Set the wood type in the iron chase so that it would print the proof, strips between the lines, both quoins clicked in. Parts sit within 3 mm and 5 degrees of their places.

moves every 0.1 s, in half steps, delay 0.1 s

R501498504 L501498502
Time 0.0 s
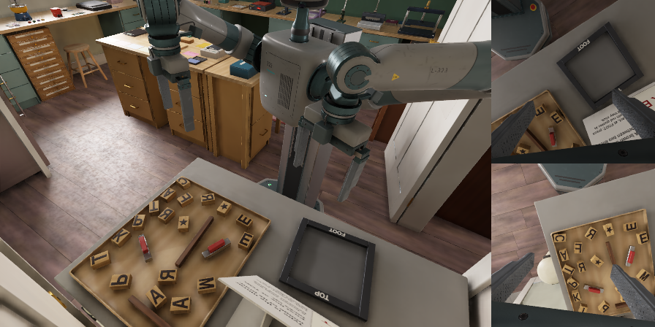C541 R455598408500600500559500419128e434543490 L545611363500600499558500419128e630543370

R501496504 L501494502
R501488502e501492496 L501486502e497488497
R501474502e501480496 L501474504e496476499
R501460502e501464496 L501460504e497460497
R501448504e501454496 L501448504e496450499
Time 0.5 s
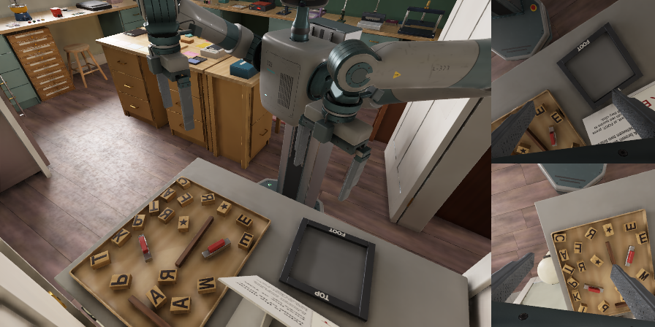C541 R455596408500600500559500419128e434541490 L545609363500600500558500419128e630542370

R501436504e503446495 L501436504e496442501
R501432504e505444495 L501432502e496440501
R501436504e503444495 L501434502e496442501
R501440504e503446497 L501440502e496444499
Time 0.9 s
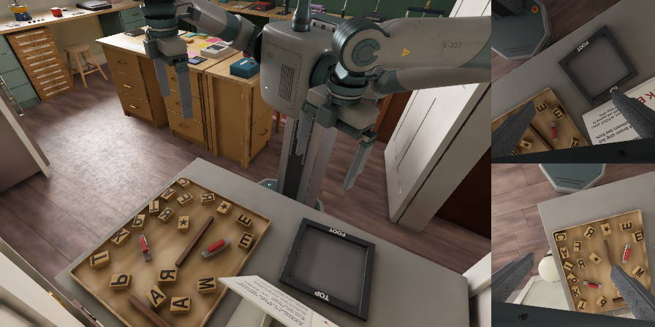C541 R455587408500600500559500419128e434533490 L545600363500600499558500419128e630533370

R499442502e501448496 L499442504e496444499
R499442502e502448494 L499442504e496444499
R501444502e501448496 L499444504e497444497
R501444504e501448496 L501444504e497444497
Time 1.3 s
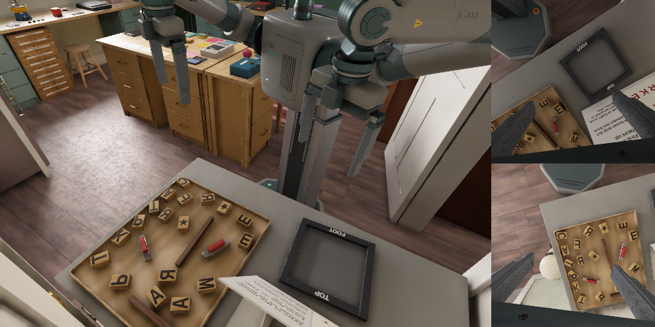C541 R455577408500600500559500419128e434523490 L545591363500600500558500419128e630524371

R501444504e501446496 L501442504e497444497
R501442504e501446496 L501442502e497444497
R501442504e501446496 L501442502e497444497
R501440504e501446496 L501440502e496442499
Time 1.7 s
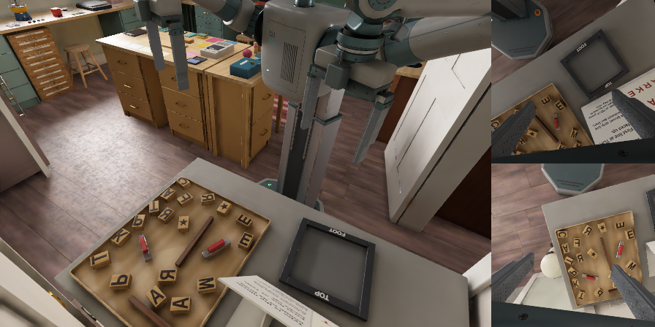C541 R455568408500600500559500419128e434514490 L545582363500600500558500419128e630515370

R501442504e501448496 L501442504e496444499
R501444504e501448496 L501442504e496444499
R501444504e501448496 L501444504e497446497
R501444504e502448494 L501442504e497444497
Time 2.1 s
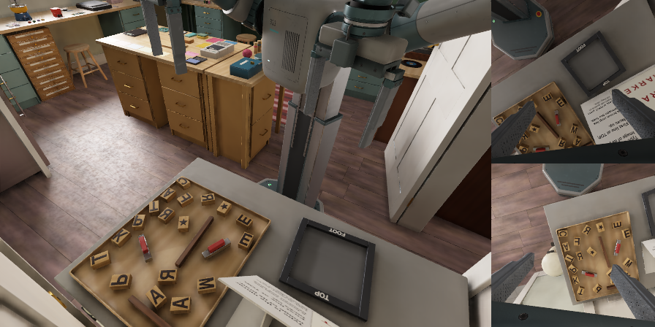C541 R455559408500600500559500419128e434505490 L545572363500600500558500419128e630505371

R501444502e502448494 L501444504e497446497
R501452502e499452496 L501452504e497448495
R501464504e497460495 L501464502e495458495
R501478504 L501478502
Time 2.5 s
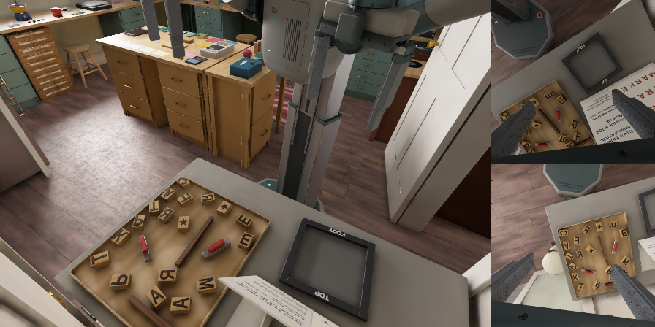C541 R455550408500600500559500419128e434496490 L545564363500600499558500419128e630497370

hold
hold
hold
hold
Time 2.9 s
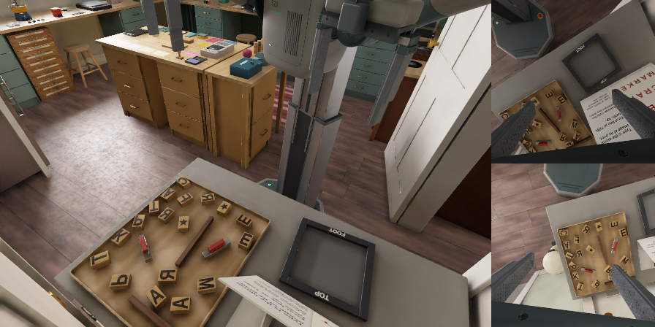C541 R455548408500600500559500419128e434493490 L545561363500600500558500419128e630494370

hold
L491506516505502505500
L482522530511506511500
L465544553522510520500
L452564572534512528500
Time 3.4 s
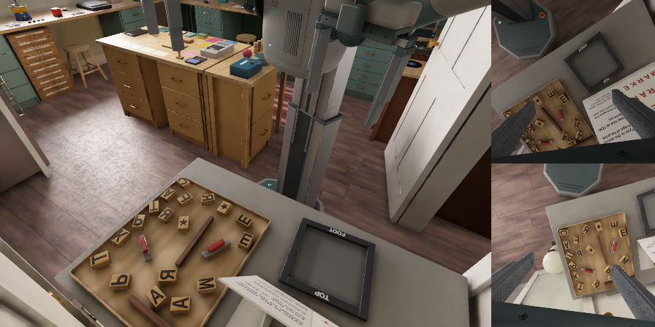C541 R455548408500600500559500419128e434493490 L544563365498600502557503418128e631495369

L443578588545510535500
L439582596550508538500
L444574593548504538500
L451562584545500535500
